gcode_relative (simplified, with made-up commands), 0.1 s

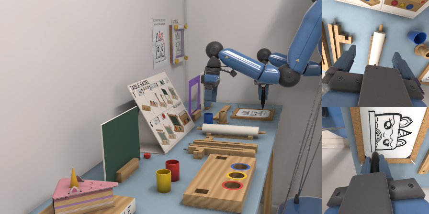R 345 -193 90, 0 0 -100, 98 18 0, 21. L 525 272 155, 8 1 -100, 0 -100 -1, 94. Base. Camera 156 1887 505, 34 -91 -22, -94 -34 -3

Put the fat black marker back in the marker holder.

T1 G91 G1 X8.2 Y12.2 Z2.9 A0.0 B0.0 C-0.5 S0.0
